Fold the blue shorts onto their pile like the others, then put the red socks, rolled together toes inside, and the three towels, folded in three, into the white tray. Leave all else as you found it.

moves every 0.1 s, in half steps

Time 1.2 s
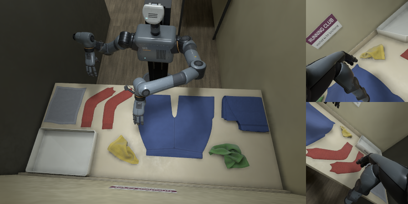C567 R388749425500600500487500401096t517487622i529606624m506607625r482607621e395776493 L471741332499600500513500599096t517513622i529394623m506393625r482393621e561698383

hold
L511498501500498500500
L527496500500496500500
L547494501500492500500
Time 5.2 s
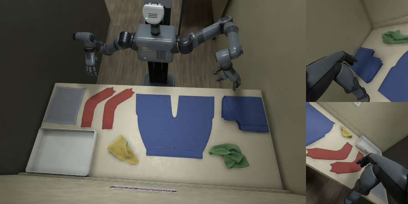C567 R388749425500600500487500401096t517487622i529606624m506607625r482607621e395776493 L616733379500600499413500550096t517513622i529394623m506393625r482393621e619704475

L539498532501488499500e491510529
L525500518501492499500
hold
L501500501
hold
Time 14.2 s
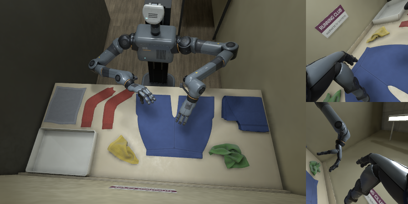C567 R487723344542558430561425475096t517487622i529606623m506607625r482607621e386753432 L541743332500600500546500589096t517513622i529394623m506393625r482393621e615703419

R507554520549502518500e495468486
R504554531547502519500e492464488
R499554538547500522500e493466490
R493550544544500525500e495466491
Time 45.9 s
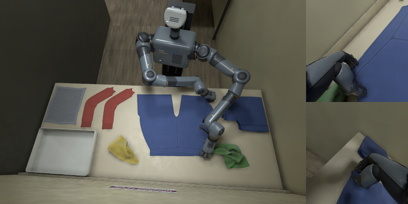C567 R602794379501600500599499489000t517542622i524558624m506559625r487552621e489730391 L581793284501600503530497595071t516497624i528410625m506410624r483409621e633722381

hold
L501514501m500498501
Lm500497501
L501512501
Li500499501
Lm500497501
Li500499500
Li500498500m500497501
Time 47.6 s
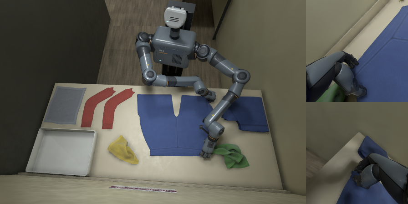C567 R602794379501600500599499489000t517542622i524558624m506559625r487552621e489730391 L581793284501600502530498595070t517496624i528409624m506409624r484411621e633722381

Lt500495500i500505500r500505500
Lt501485499i499511500m500506500r500505500
Lt500497500i500504500m500501500r500502500
Lt500492499i499507500m500505500r500505500
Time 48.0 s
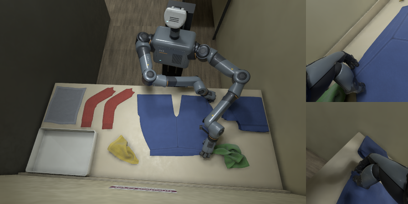C567 R602794379501600500599499489000t517542622i524558624m506559625r487552621e489730391 L581793283501600502530498595055t517486623i527416624m506413624r484417621e633722381

Lt500506500i500499501m500502501r500498500
Lt500503500i500501501m500503501r500499500
Lm500503500r500499500
L501514501t500499500i500503500m500503500r500503500
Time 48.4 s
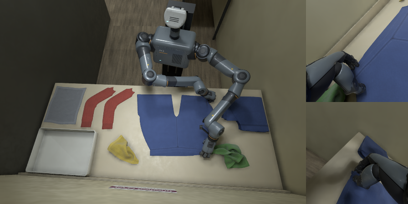C567 R602794379501600500599499489000t517542622i524558624m506559625r487552621e489730391 L581793284501600502530498595057t517489623i527416625m506416624r484416621e633722381

Lt500496500i500502500m500501500r500505500
Lt500488499i500506499m500502500
L503512503t500497500i500502500m500501500
Lt500493500i500506500m500504500r500504500
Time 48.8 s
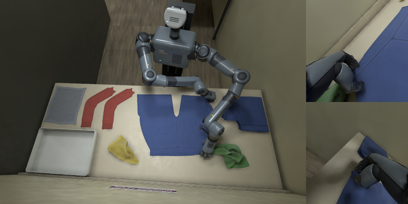C567 R602794379501600500599499489000t517542622i524558624m506559625r487552621e489730391 L580793283501600502530498595048t517482623i527419624m506418624r485421621e633722381

L503512503t501488499i499510500m500506500r500504500
Lt501483497i499512499m500507500r500504500
Lt501483496i499513498m500508499r500504500
Lt500492498m500507500r501506500
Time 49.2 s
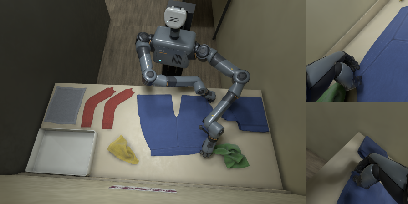C567 R602794379501600500599499489000t517542622i524558624m506559625r487552621e489730391 L580794284501600503530497595019t518464620i526431623m506427623r485426621e633722381

Lt500501501i500504500r501506500
Lt499505502r501506500
Lt499506502i500500501m500501501r500505500
hold
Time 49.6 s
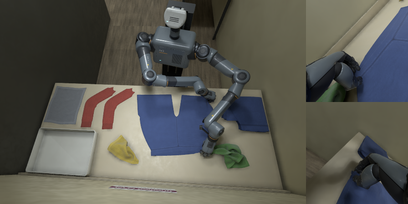C567 R602794379501600500599499489000t517542622i524558624m506559625r487552621e489730391 L581794284501600503530497595020t517468622i525433624m506430624r486433621e633722381

Lt500504501i500499501r500502500
hold
Lt500504501i500498501r500499500
Lt500506501i500496501m500498501r500495500
L501510501t500507501i500495501m500497501r499492500
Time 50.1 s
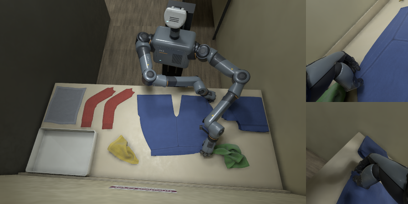C567 R602794379501600500599499489000t517542622i524558624m506559625r487552621e489730391 L581793284501600503530497595027t517475623i525432624m506430624r486432621e633722381

L503508500i501494500
Lm500497500
Li501494501m500497501
L501508501m500497501
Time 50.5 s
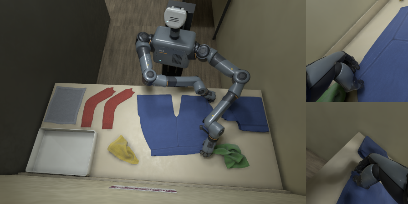C567 R602794379501600500599499489000t517542622i524558624m506559625r487552621e489730391 L581793284501600503530497595034t517479624i526428624m506428624r485427621e633722381

Lt500503500i501494501m500495501r500498500
Li501493500m500494500r500497500
L500508500t500503500m500494500r500498500
hold
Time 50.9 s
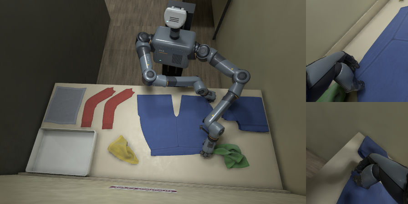C567 R602794379501600500599499489000t517542622i524558624m506559625r487552621e489730391 L581793284501600503530497595042t517481624i526423624m506423624r485424621e633722381

Lt500503499i501494500m500495500r500498500
Lm500495500r500497500
Lt500503500m500496501
hold
Lt500504500i500495500m500496500r500497500
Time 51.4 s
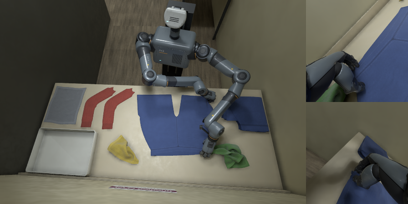C567 R602794379501600500599499489000t517542622i524558624m506559625r487552621e489730391 L581793284501600503530497595049t517485623i527419624m506419624r485422621e633722381

Lm500496500
Lt500504500i501494500m500494500r500496500
Lt500503500m500495501r500496500
Lt500504500i500495500m500494501r500496500
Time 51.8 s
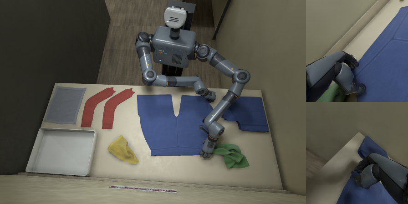C567 R602794379501600500599499489000t517542622i524558624m506559625r487552621e489730391 L581793284501600503530497595058t517489623i527414624m506415624r484418621e633722381

Lt500504500i501495500m500494501r500496500
hold
hold
Lt500504500i500496500m500494500r500496500
hold
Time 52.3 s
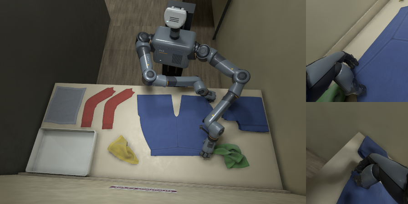C567 R602794379501600500599499489000t517542622i524558624m506559625r487552621e489730391 L581793284501600503530497595067t517493623i528410624m506410624r484413621e633722381

L501506499
Lt500501500i500499500m500497501
L500508500t500503500i500497500m500496501r500497500
hold
Li500498500
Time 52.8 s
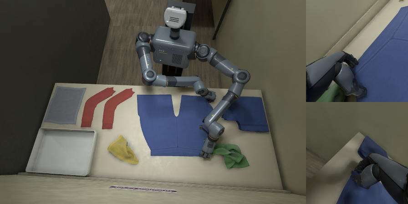C567 R602794379501600500599499489000t517542622i524558624m506559625r487552621e489730391 L581793284501600503530497595074t517497623i528406625m506407625r483409621e633722381

hold
Li500501500
Lm500499500
hold
Li500501500
Li500502501m500500501
L501506501
hold
Li500502500
L501510499507500499500m500501500
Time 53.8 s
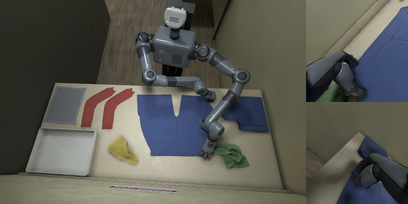C567 R602794379501600500599499489000t517542622i524558624m506559625r487552621e489730391 L581793284501600503530497595075t517498623i528408625m506406625r483408621e633722381

L501510499510500499500
L501512501509500498500
hold
Lm500501501
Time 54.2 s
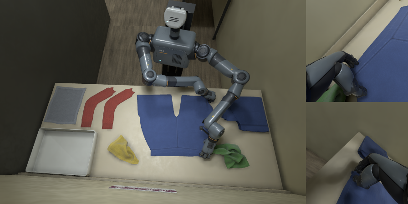C567 R602794379501600500599499489000t517542622i524558624m506559625r487552621e489730391 L581793283502600506530494595075t517498623i528408625m506407624r483408621e632722380

Li500501499
L501512501m500502501
hold
Li500501500
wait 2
Li500501501
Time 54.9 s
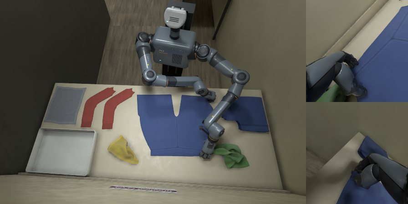C567 R602794379501600500599499489000t517542622i524558624m506559625r487552621e489730391 L581793283502600506530494595074t517498623i528409624m506407625r483408621e632722380

L503512503509500498500
L503512503511500498500m500502501
L501514501
Li500501500
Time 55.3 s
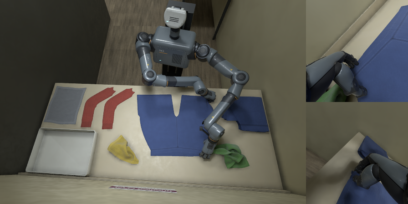C567 R602794379501600500599499489000t517542622i524558625m506559625r487552621e489730391 L580793283503600508530491595073t517498623i528409625m506408625r483408621e631722379

L501514504506500497500
hold
L503514503i500499500m500502500
hold
L503512503
hold
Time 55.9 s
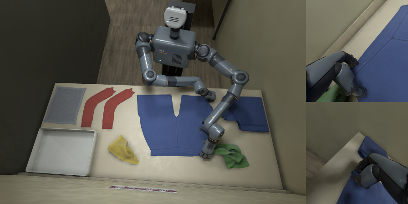C567 R602794379501600500599499489000t517542622i524558624m506559625r487552621e489730391 L581793283503600509530491595074t517498623i528408625m506409624r483408621e631722379

Lm500500501
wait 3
L501512501507500499500
L501512501509500498500
hold
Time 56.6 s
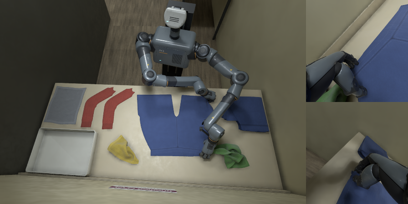C567 R602794379501600500599499489000t517542622i524558624m506559625r487552621e489730391 L580792283504599511530489595074t517498623i528408625m506409625r483408621e630722378

L503514503
Lm500499500
hold
L503512503i500501500
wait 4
Lm500499501
L501512501507500499500
L501512501509500498500
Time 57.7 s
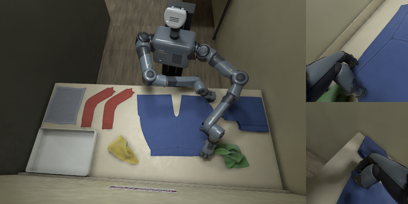C567 R602794379501600500599499489000t517542622i524558624m506559625r487552621e489730391 L581792283504599512530487595074t517498623i528408625m506408624r483408621e630722378

hold
hold
hold
hold
Li500502500
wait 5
L503514503499500501500
L504514504493500504500
